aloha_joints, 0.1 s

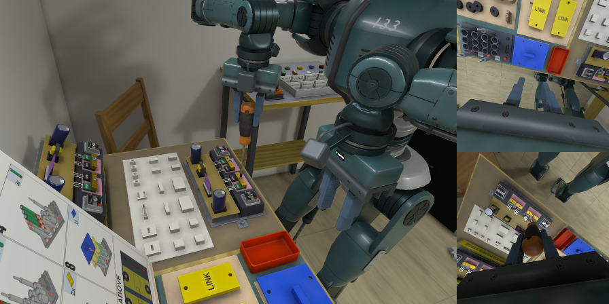R joints 92 21 -83 115 -85 96 44, 344 -22 221, 0 1 -100, -77 64 0, 32. L joints 97 73 -88 132 -83 95 -121, 329 275 216, 0 0 -100, 0 -100 0, 34. Torso joints 428. Base. Camera 609 520 534, -32 -76 -56, -94 35 6
[1.689, 1.278, -1.540, 2.301, -1.449, 1.657, -2.109, 0.31, 1.605, 0.368, -1.451, 2.007, -1.488, 1.671, 0.773, 0.29, 0.428, 0.000, 0.000, 0.000]

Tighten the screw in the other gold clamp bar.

[1.689, 1.277, -1.540, 2.299, -1.449, 1.657, -2.109, 0.31, 1.616, 0.366, -1.467, 2.013, -1.494, 1.660, 1.269, 0.18, 0.428, 0.000, 0.000, 0.000]
